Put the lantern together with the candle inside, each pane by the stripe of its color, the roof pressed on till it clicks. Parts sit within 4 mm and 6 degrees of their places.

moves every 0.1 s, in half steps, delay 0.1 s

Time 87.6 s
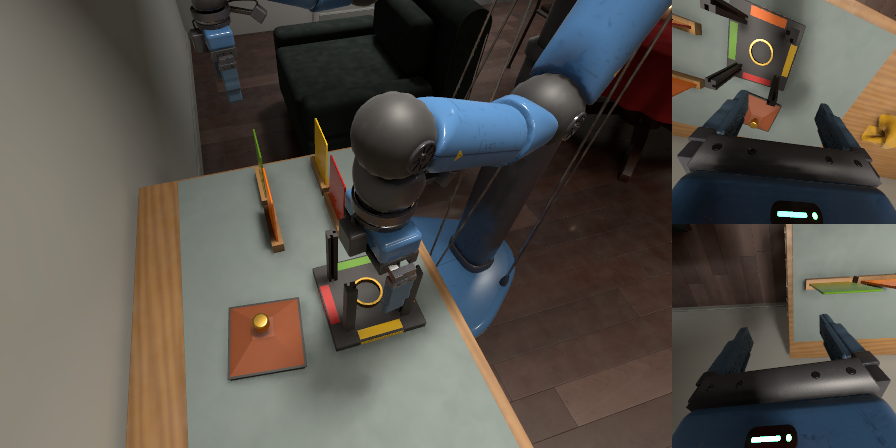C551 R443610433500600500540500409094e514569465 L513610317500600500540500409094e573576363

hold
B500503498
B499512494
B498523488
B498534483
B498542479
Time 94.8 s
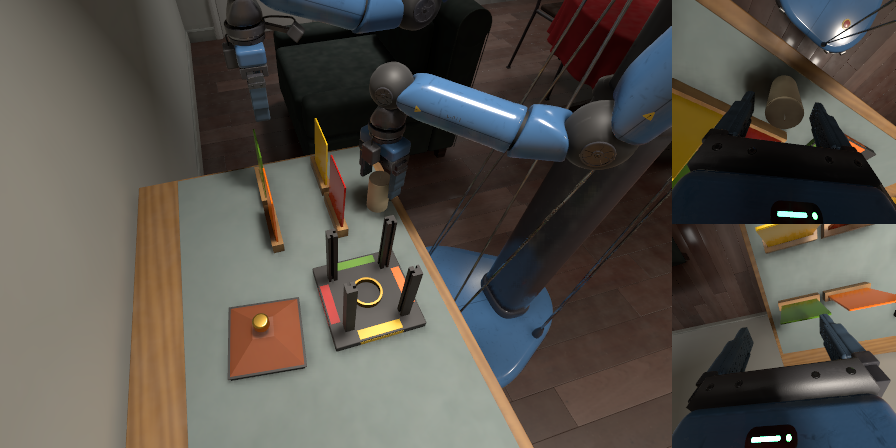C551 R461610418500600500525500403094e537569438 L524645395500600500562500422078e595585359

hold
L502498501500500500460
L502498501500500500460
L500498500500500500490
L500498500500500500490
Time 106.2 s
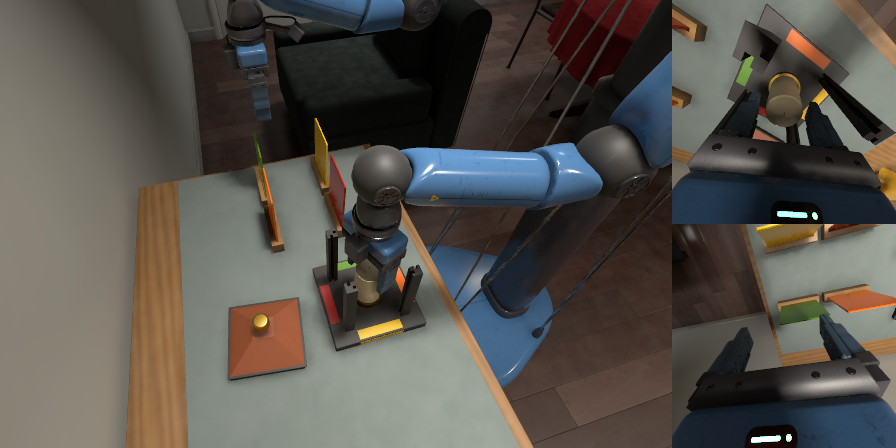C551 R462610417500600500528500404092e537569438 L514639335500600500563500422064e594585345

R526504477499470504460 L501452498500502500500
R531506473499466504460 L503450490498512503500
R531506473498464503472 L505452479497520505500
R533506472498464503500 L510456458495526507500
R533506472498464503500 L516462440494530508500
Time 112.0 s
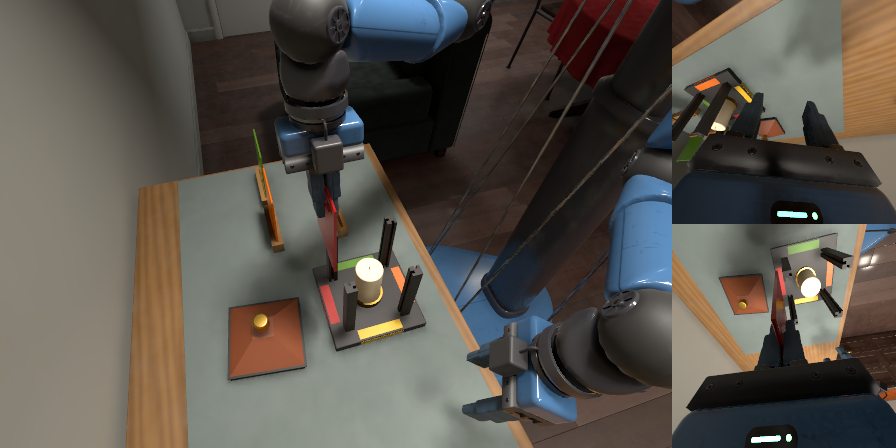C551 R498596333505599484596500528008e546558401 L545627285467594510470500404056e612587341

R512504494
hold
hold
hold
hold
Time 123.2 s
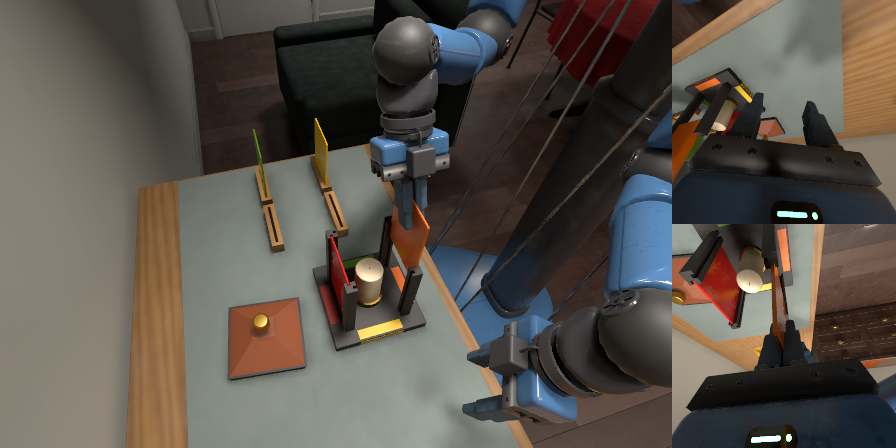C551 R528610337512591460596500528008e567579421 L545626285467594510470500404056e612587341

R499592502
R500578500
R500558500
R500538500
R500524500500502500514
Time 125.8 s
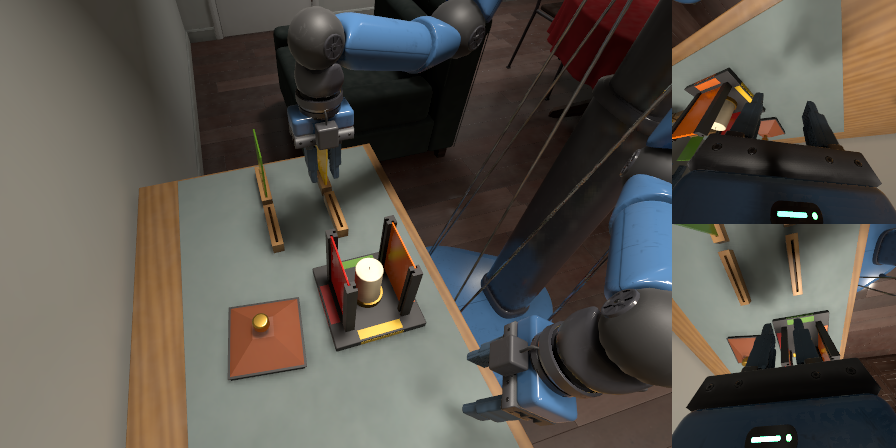C551 R493616373501600496596500528028e554575424 L545626285467594510470500404056e612587341

R424508579523500506500
R423508578524500507500
R424508576524500507500
R425512577524500507500
R427514575521500508500
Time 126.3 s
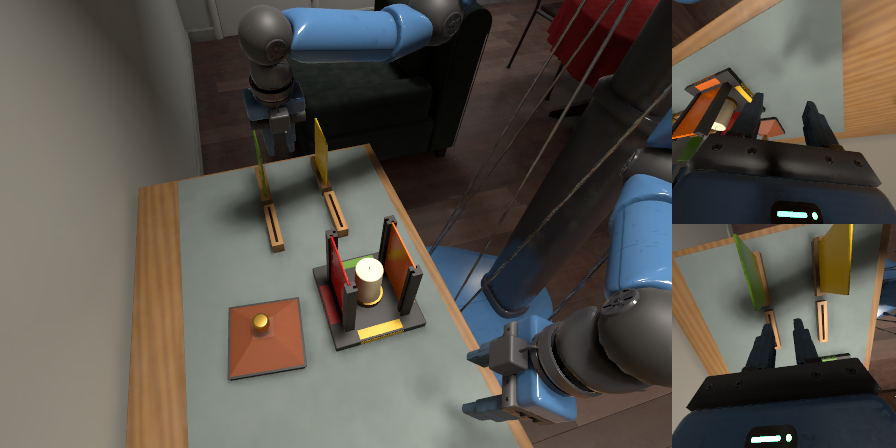C551 R471618394496598518596499528028e544570424 L545626285467594510470500404056e612587341

R432516567520500507500
R443522555517500507500
R467536533511500505500
R486548512505498503500
R496554502
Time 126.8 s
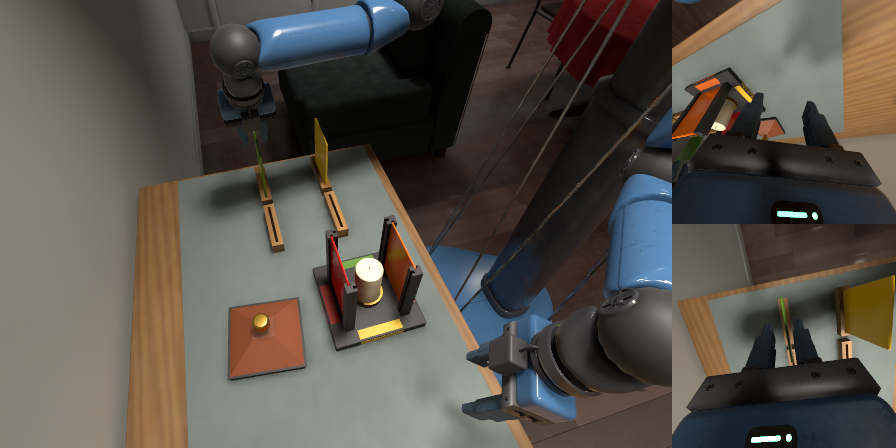C551 R457626409491594532596500528028e534563425 L544626285467594510470500404056e612587341

R501556498502500501500
R501544498
R501526498
R500512500
R500504500
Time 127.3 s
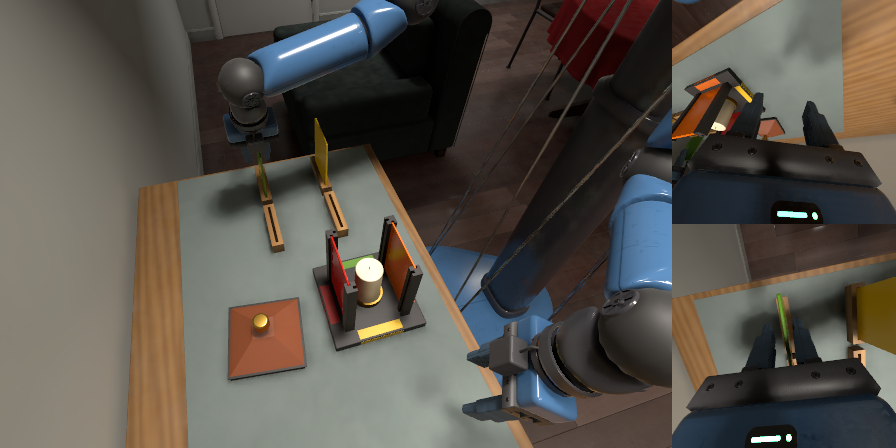C551 R457637409490594533596500528028e532560424 L545626285467594510470500404056e612587341

hold
hold
R501498498500500500472
hold
R500500500
hold
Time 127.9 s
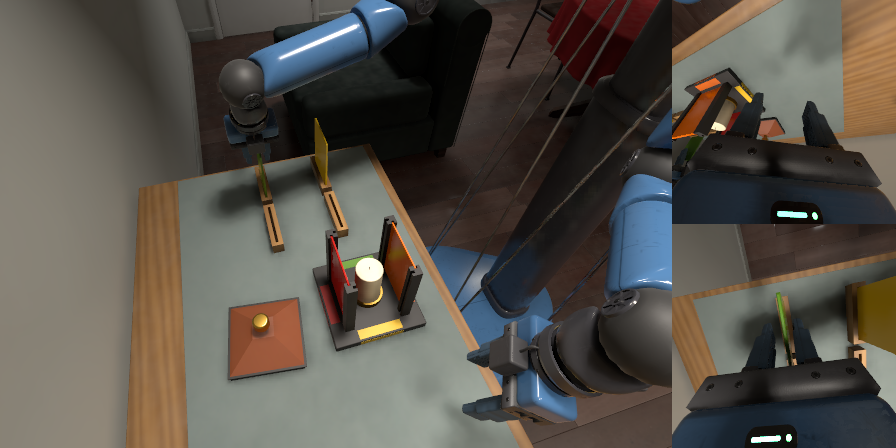C551 R457637409490594533596500528028e532560423 L545626285467594510470500404056e612587341

hold
hold
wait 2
R500496500
R500482500
R500466500
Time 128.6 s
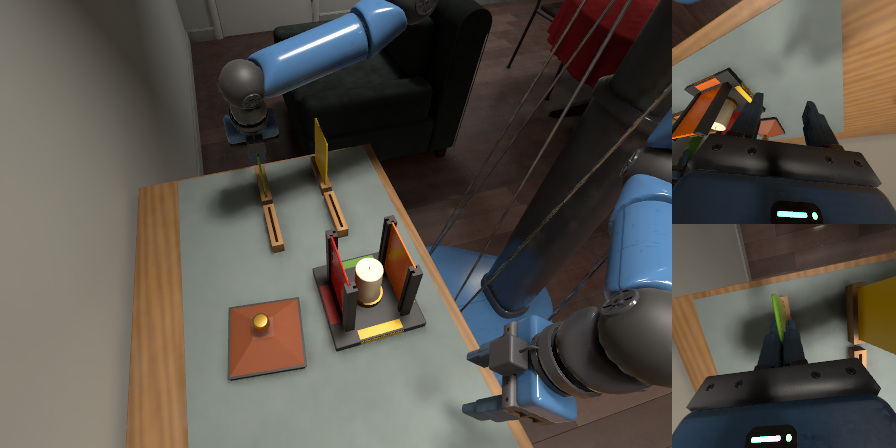C551 R457637409490594533596500528008e532560423 L545626285467594510470500404056e612587341

R502458501500498500500
R503454500500492500500
R503444495500482500500
R507438490500474500500
R514434480500468500500
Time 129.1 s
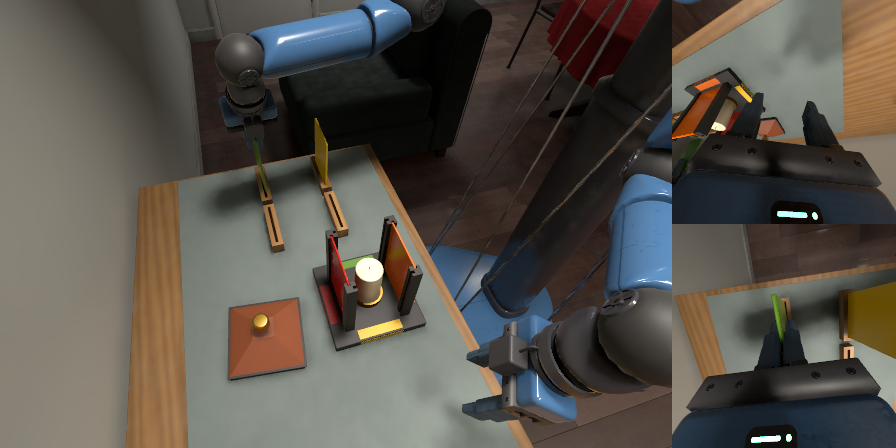C551 R457625408488594532594500535008e536564425 L545626285467594510470500404056e612587341

R523434472500464500500
R531440463500462500500
R537448455500462500500
R540456450503464500500
R543460447503464500500
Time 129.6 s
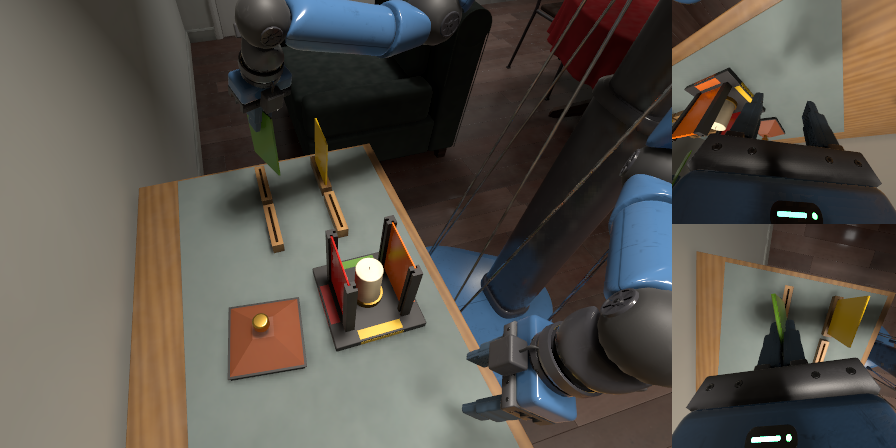C551 R464609400478594526577501564008e544570425 L545626285467594510470500404056e612587341

R546468446500464500500
R548472443498462499500
R549476442500462500500
R549480442500464500500
R551484443500464500500
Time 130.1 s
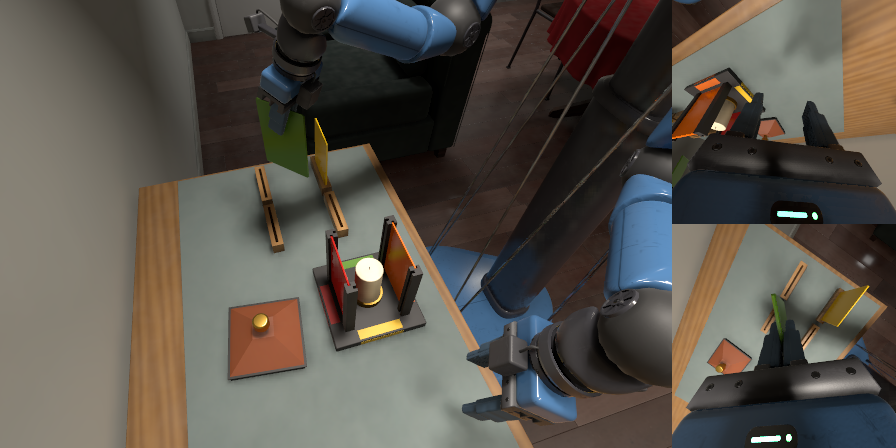C551 R477600384470594517549500587008e552574422 L545626285467594510470500404056e612587341

R550484440500464500500
R550486440500464500500
R550488440498462499500
R553490439498462499500
R553490439500464500500
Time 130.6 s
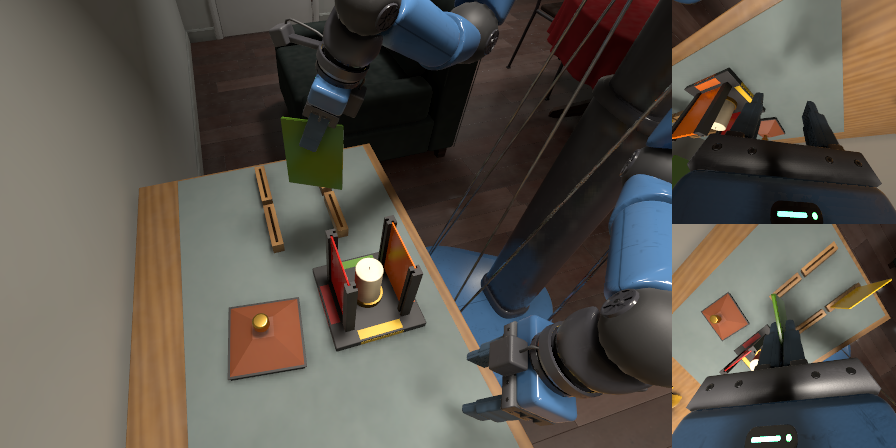C551 R491596368466594506516500599008e559575419 L545626285467594510470500404056e612587341

R553492439500464500500
R552496441500464500500
R546498446500466500500
R540500455498472499500
R528502468498480499500
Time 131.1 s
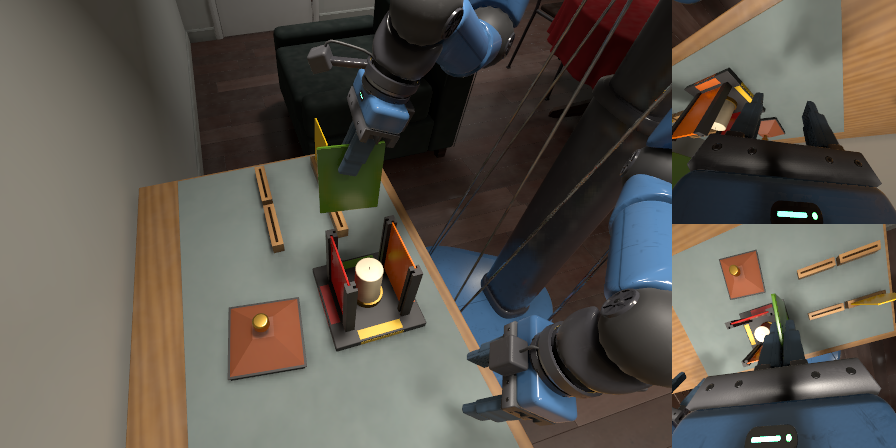C551 R505595352466594494482500598008e565576415 L545626285467594510470500404056e612587341

R514506483500488500500
R507504493
hold
hold
hold
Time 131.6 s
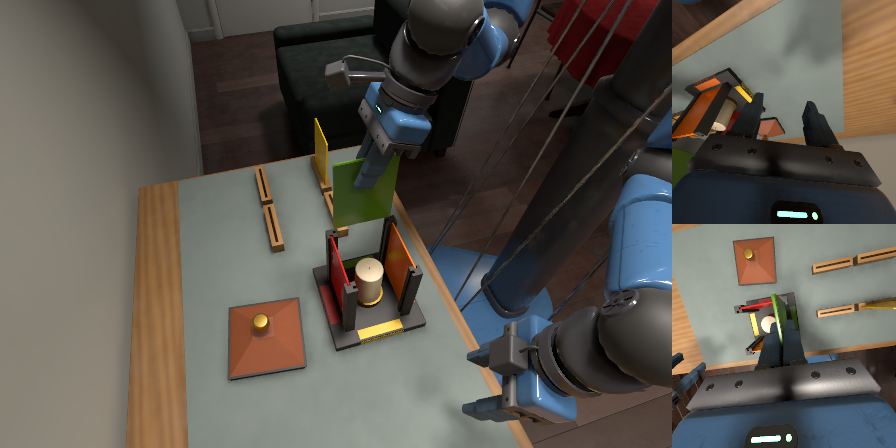C551 R509596347467594490472500596008e566576414 L545626285467594510470500404056e612587341

R499502502
R499506502
R500508503
R502506501
R500506500
R500508500
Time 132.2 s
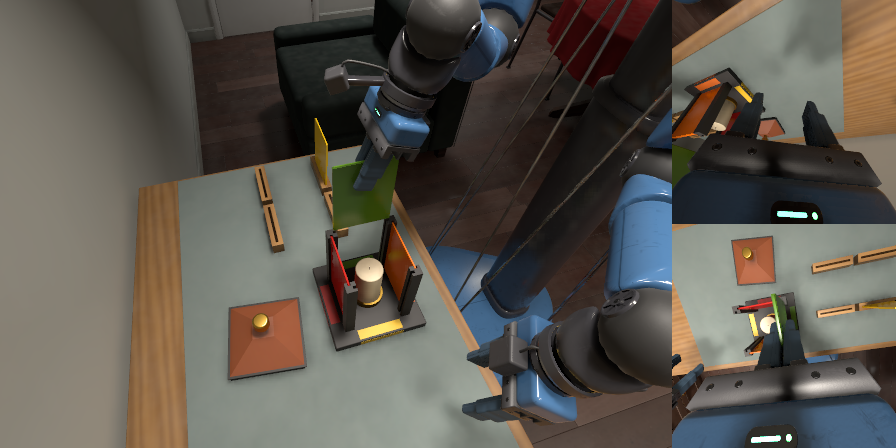C551 R509598348467594490472500596008e567576415 L545626285467594510470500404056e612587341

R502508501
R502506501
hold
hold
hold
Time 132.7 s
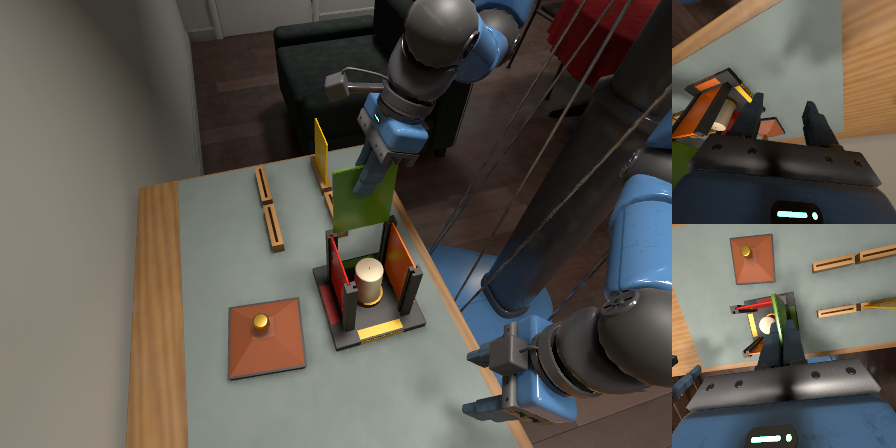C551 R509600348467594491472500596008e567577415 L545626285467594510470500404056e612587341

hold
R500516500
R500538500
R502564501
R502584501
R502596501
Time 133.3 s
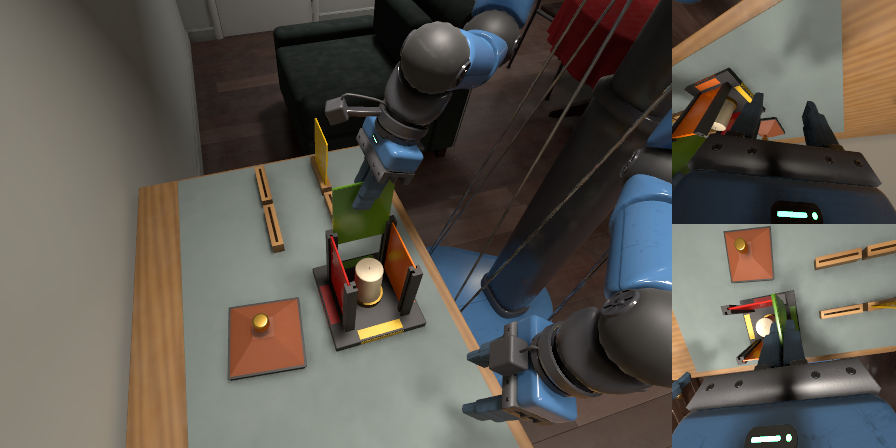C551 R509610348467594491472500596008e568578417 L545626285467594510470500404056e612587341

R500592500
R502578501
R502558501
R500540500
R500526500500500500514
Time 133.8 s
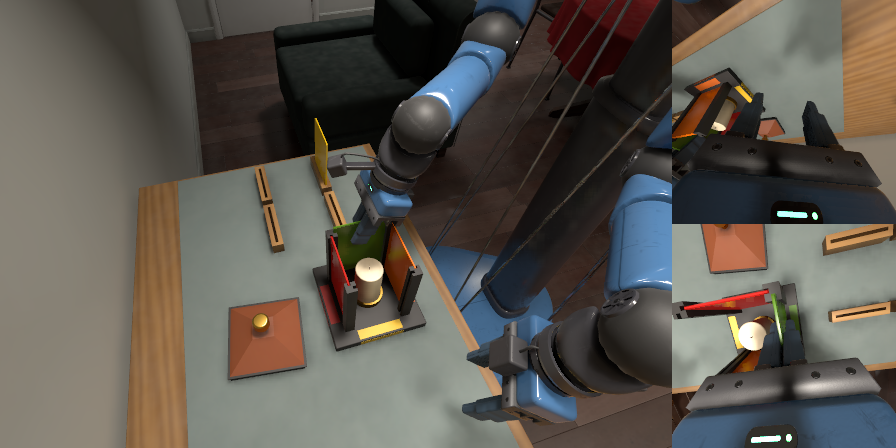C551 R509632348467594491472500596008e571580421 L545626285467594510470500404056e612587341

R502512501
hold
hold
hold
hold
R500482500
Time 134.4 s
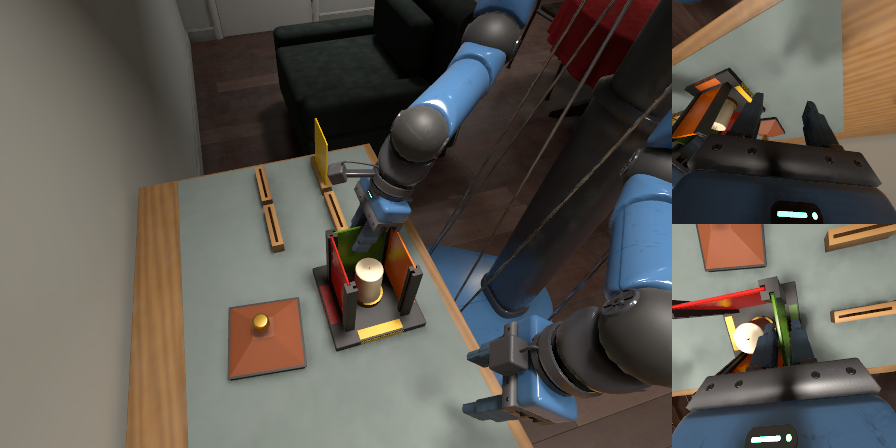C551 R509634348467594491472500596022e571580421 L545626285467594510470500404056e612587341

R500464500
R500450500
R500444500500500500506
R499450502500504500500
R498462503501508498500
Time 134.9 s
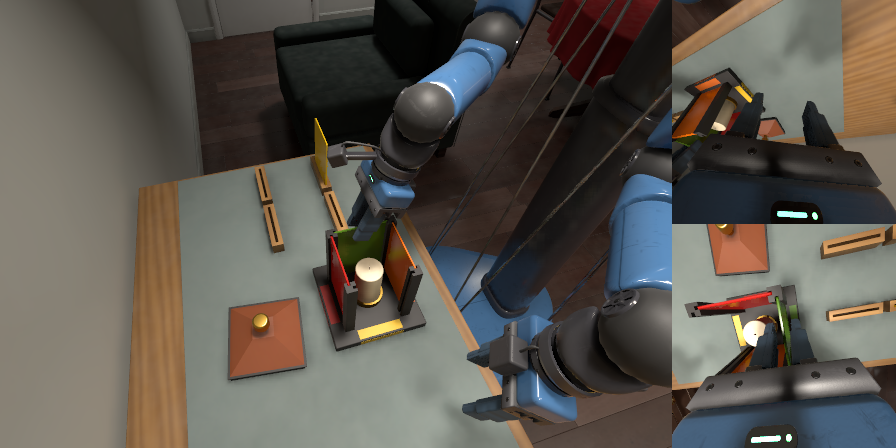C551 R509624348467594490472500596022e570580421 L545626285467594510470500404056e612587341

R490464510501518496500
R480460520500528493500
R473464535499534492500
R467472546499536492500
R466482552496536492500
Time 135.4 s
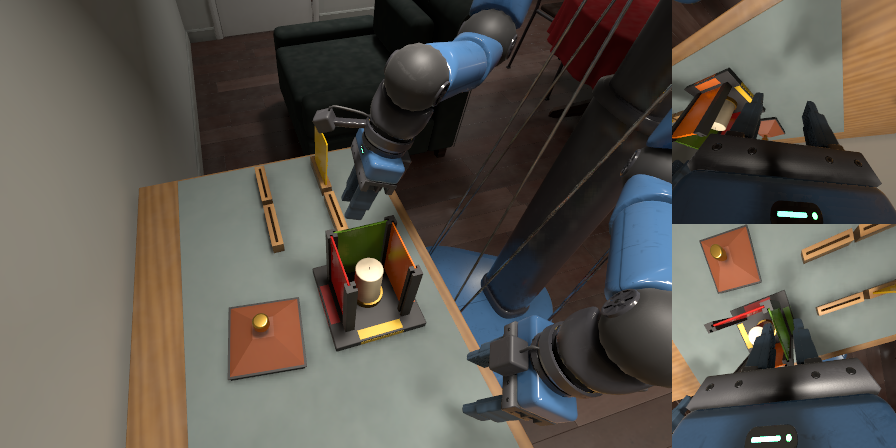C551 R505614352470595496492501600028e567578418 L545626285467594510470500404056e612587341

R466490554495534494500
R471498558495534494500
R473500559495536494500
R475502559493536493500
R477504560493534493500
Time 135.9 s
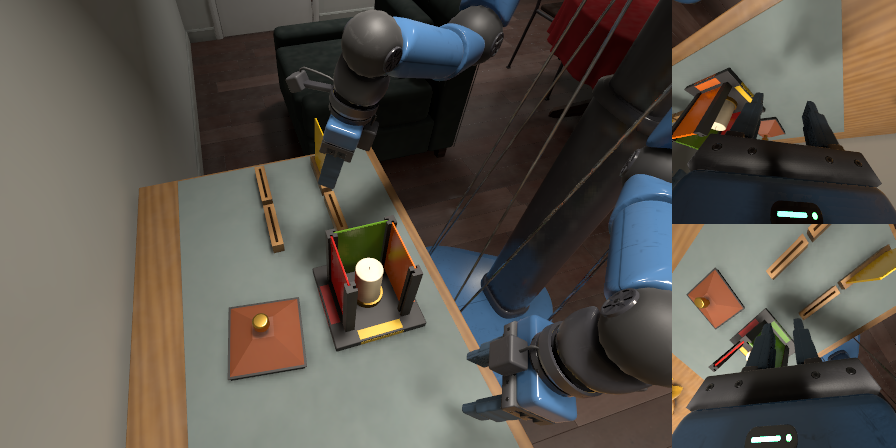C551 R496611367476597501526505596028e562578423 L545626285467594510470500404056e612587341

R480508562494534491500
R483510562494534491500
R486510561494534491500
R490510562495534489500
R493512561495534489500
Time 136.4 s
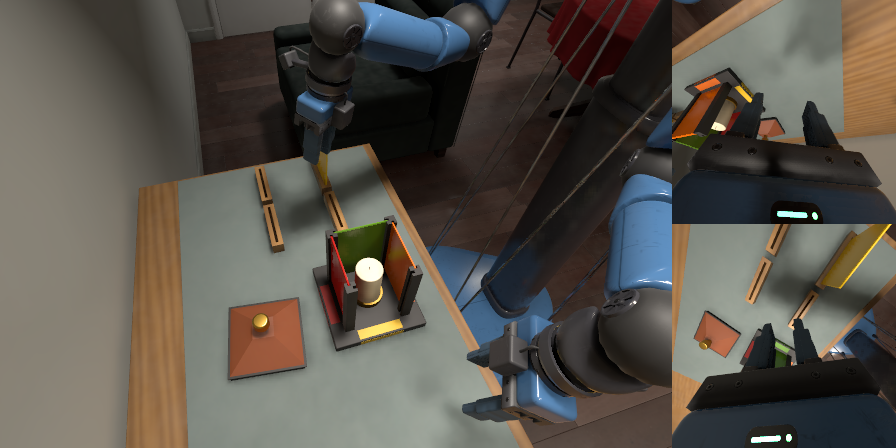C551 R491614384485599501556508582028e560580430 L545626285467594510470500404056e612587341

R494512560495534489500
R497514559496534488500
R500514559495534489500
R503516558494534491500
R504518560494534491500
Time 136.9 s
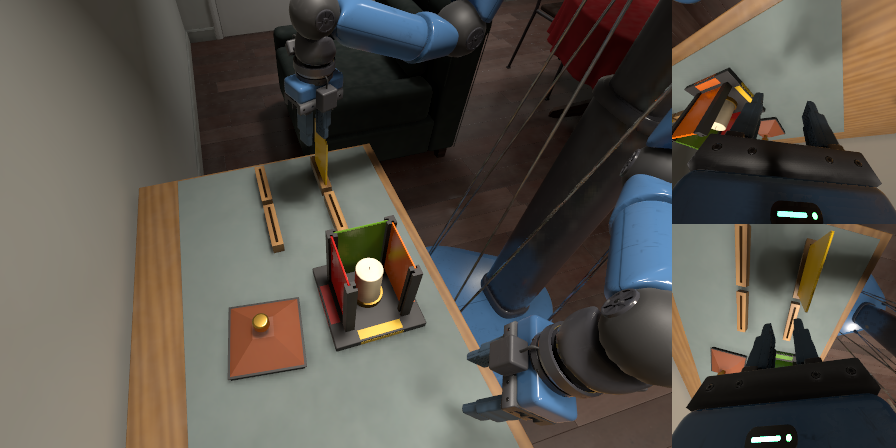C551 R489617400496600499580504559028e560581437 L545626285467594510470500404056e612587341

R505520558493534490500
R507520552493532493500
R507522539495526497500
R504522525496520499500
R502532514498510499500
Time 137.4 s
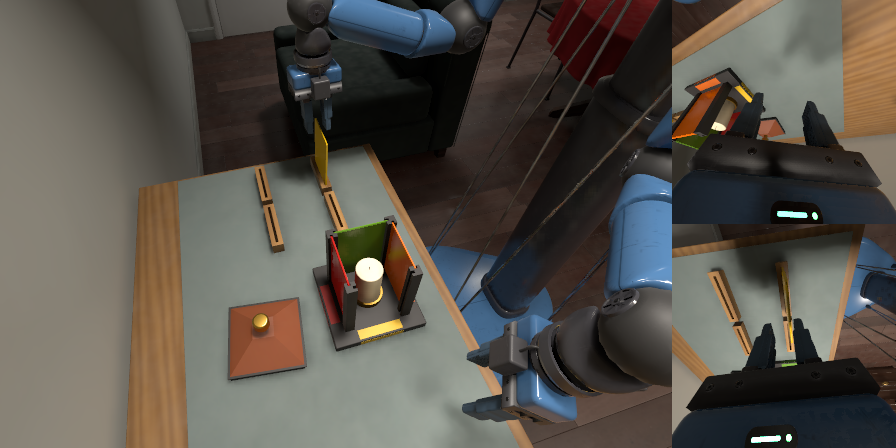C551 R491623415502600493594500533028e563583444 L545626285467594510470500404056e612587341

R502542504498504499500
R500550500
R500554500
R500544500
R500528500
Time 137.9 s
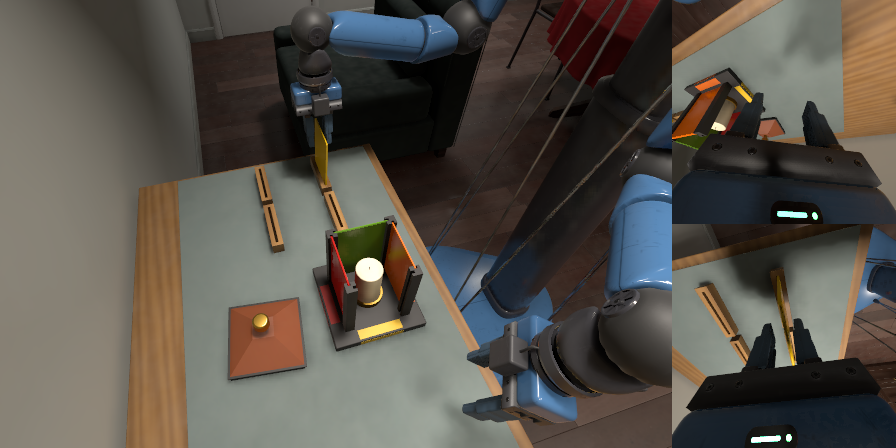C551 R491635416502600491596500527028e566584445 L545626285467594510470500404056e612587341

R500512500
hold
hold
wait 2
R500500500500500500472
hold
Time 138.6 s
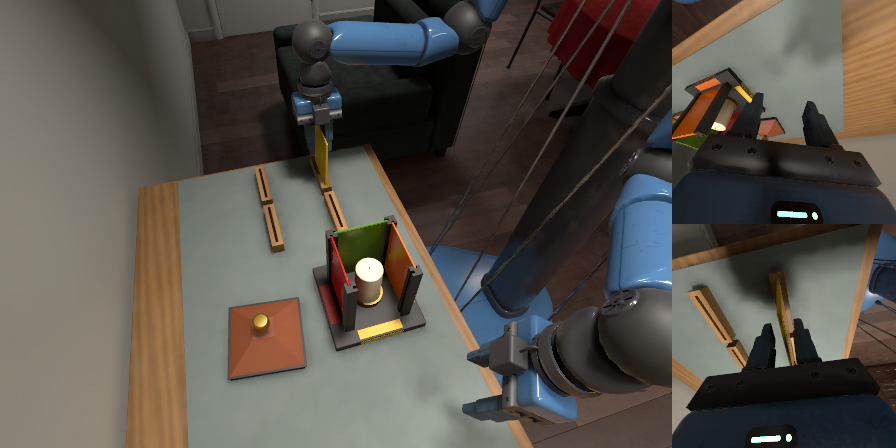C551 R491639416502600491596500528028e566584445 L545626285467594510470500404056e612587341

hold
hold
hold
hold
R500490500
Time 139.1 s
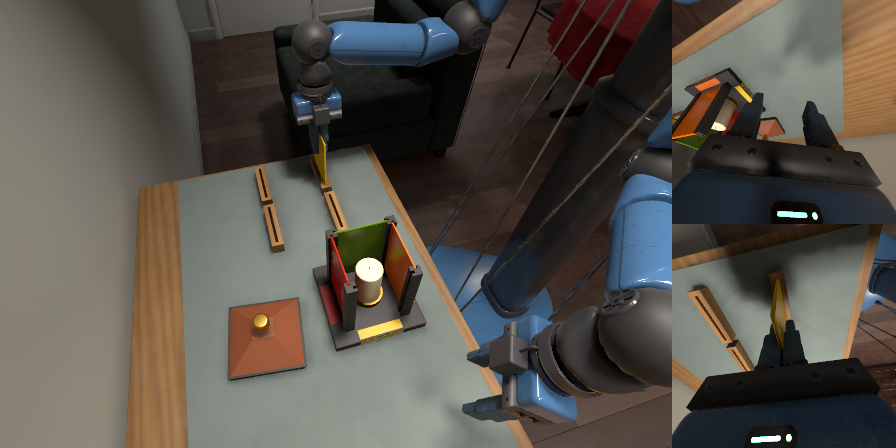C551 R491639416502600491596500528008e566584445 L545626285467594510470500404056e612587341

R500474500
R500458497500502500500
R497444493500508500500
R491436479500518500500
R481434454499526502500
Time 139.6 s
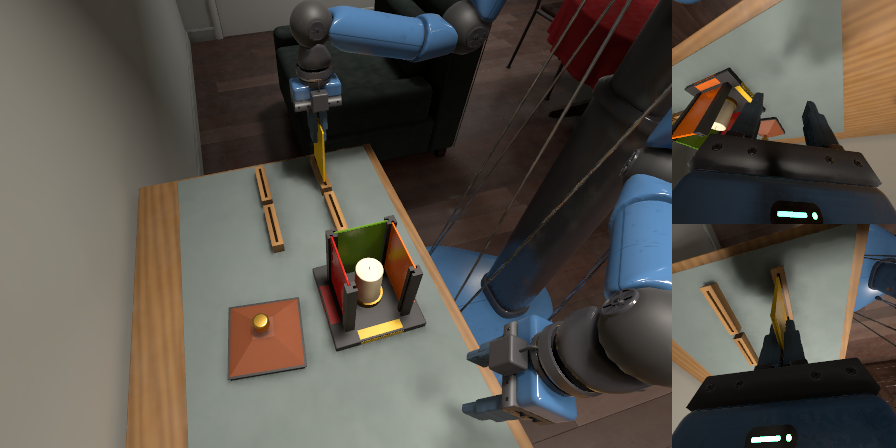C551 R490629415502600491597500523008e565584445 L545626285467594510470500404056e612587341

R475434435499532502500
R473440427498536503500
R475446421498536503500
R480450417495536504500
R484452415495536504500
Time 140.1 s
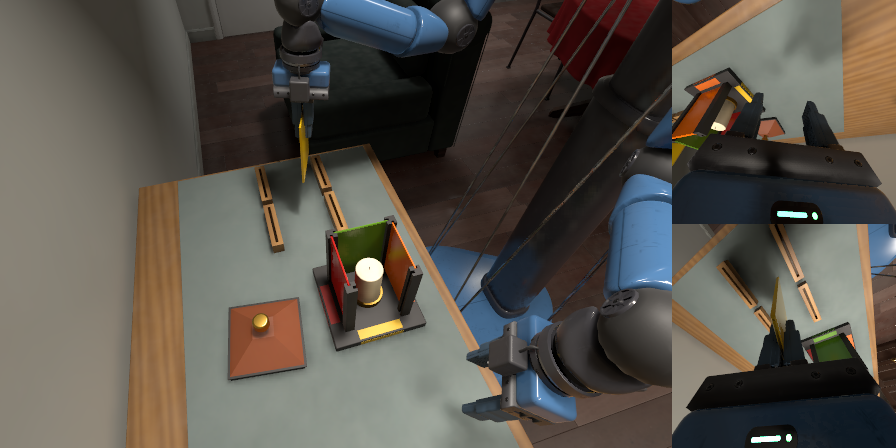C551 R484613396496599490600503492008e556580437 L544626285467594510470500404056e612587341

R490456414495536504500
R494458412493536503500
R501462410494536501500
R506466409496536499500
R513468409497536498500
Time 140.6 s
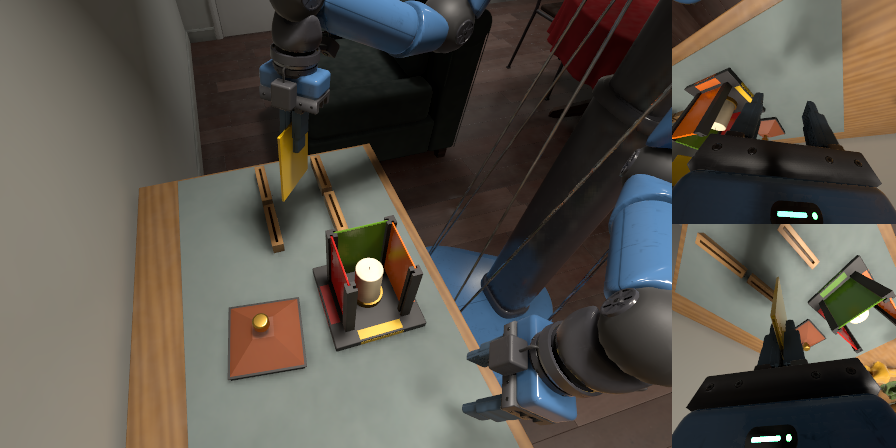C551 R483602372490599488591504458008e549573424 L545626285467594510470500404056e612587341

R522472410497536498500
R529474410498536496500
R537478413499538494500
R543482415499538494500
R552490420501536496500
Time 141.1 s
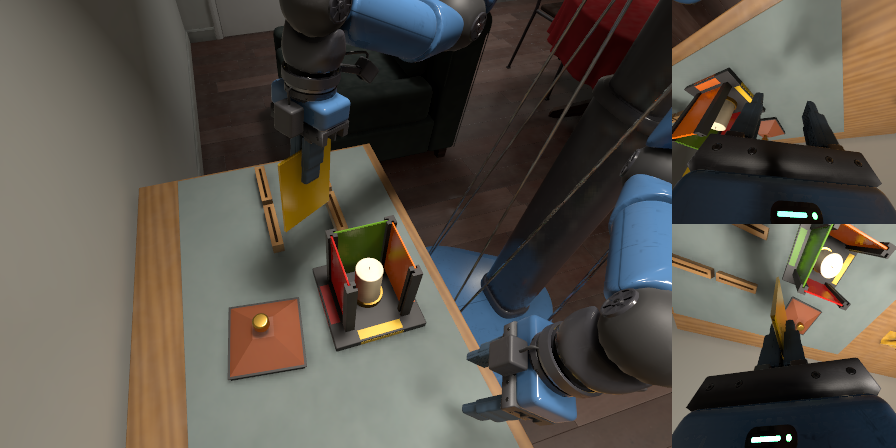C551 R490595347490599490571500429008e548565409 L545626285467594510470500404056e612587341

R559494424501536496500
R565498429502536497500
R571502435502536497500
R571506445502534497500
R565510458501530498500
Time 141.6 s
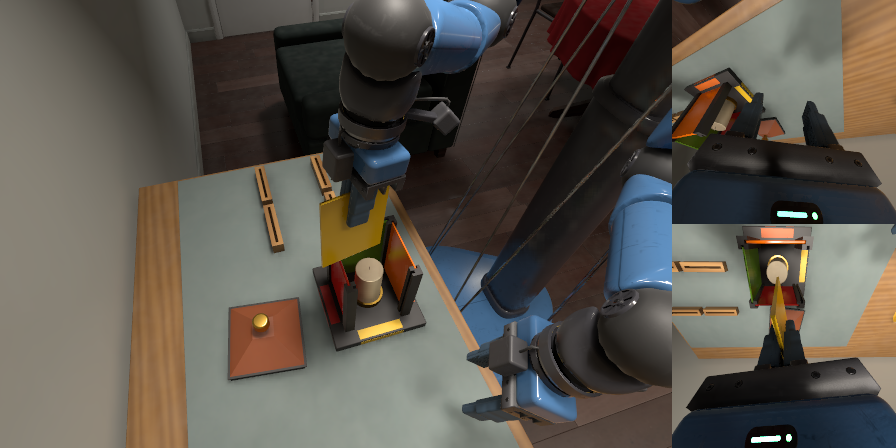C551 R508595328491600496543500410008e553558396 L545626285467594510470500404056e612587341

R551510470498522499500
R533510484498514499500
R516508494500508500500
R506502499
hold
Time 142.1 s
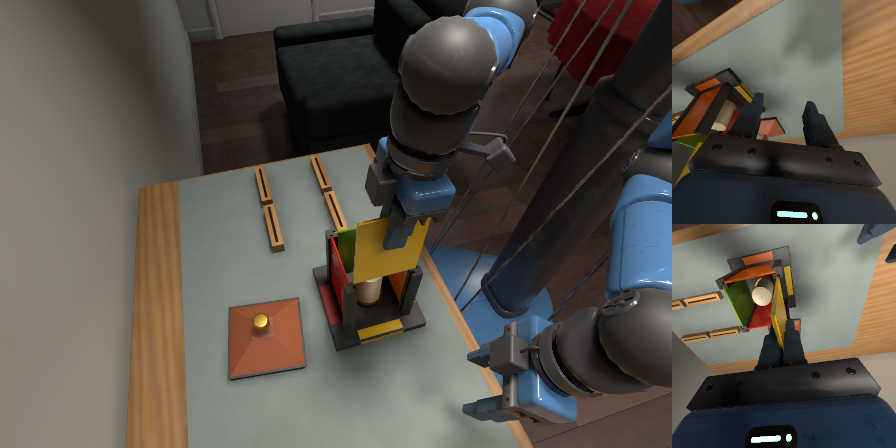C551 R518598322491600498528500404008e559558393 L545626285467594510470500404056e612587341

hold
R500500500
R500502500
R499504502
R500508503
R502508501
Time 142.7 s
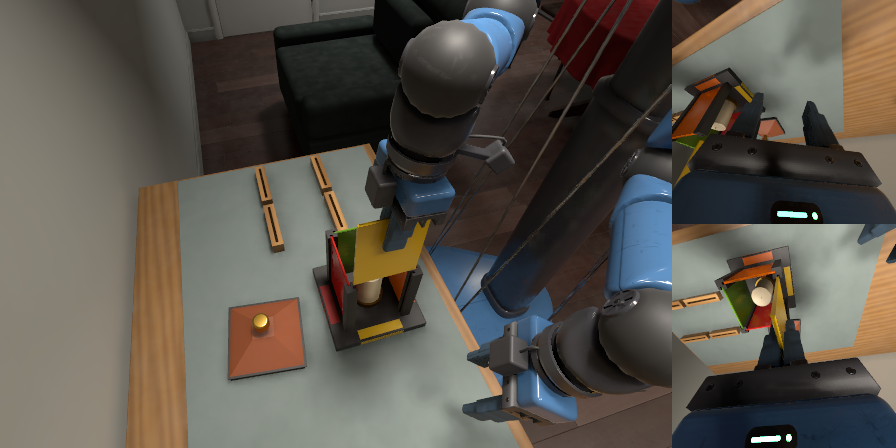C551 R518599322491600498528500404008e559558393 L545626285467594510470500404056e612587341

R500508500
R500508500
R500508500
R502506501
hold
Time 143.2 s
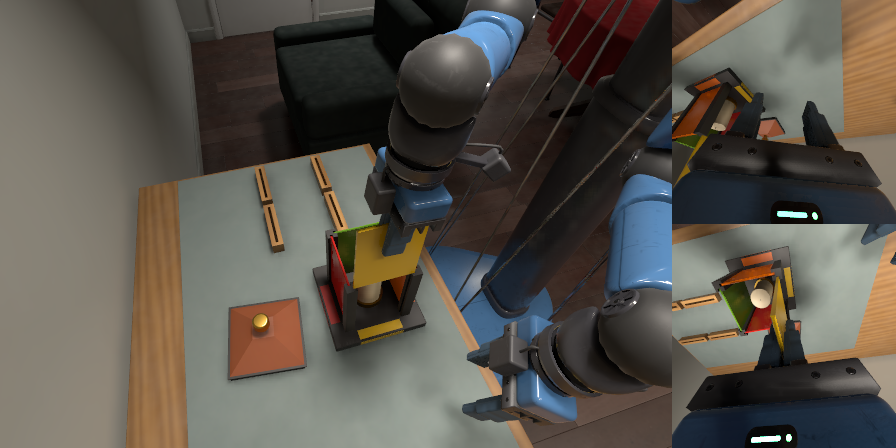C551 R518601322491600498528500404008e559558393 L545626285467594510470500404056e612587341

hold
hold
R500516500
R500538500
R502564501
R500584500
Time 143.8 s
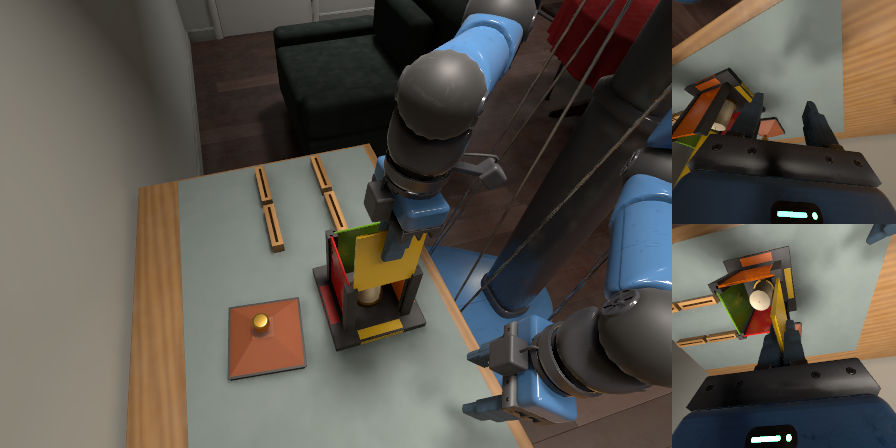C551 R518606322491600498528500404008e560559394 L545626285467594510470500404056e612587341

R500594500
R500592500
R502578501
R500558500
R500538500500500500500
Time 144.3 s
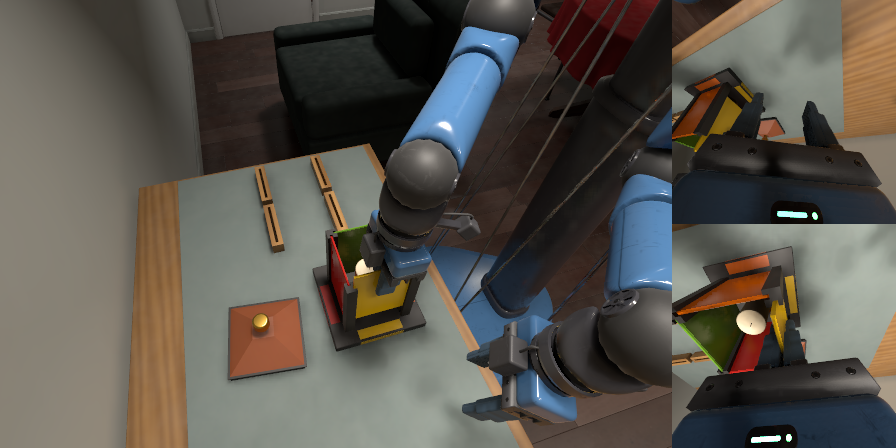C551 R518630322491600498528500404008e560559394 L545626285467594510470500404056e612587341

R499524502500500500514
R500512500
R502502501
hold
hold
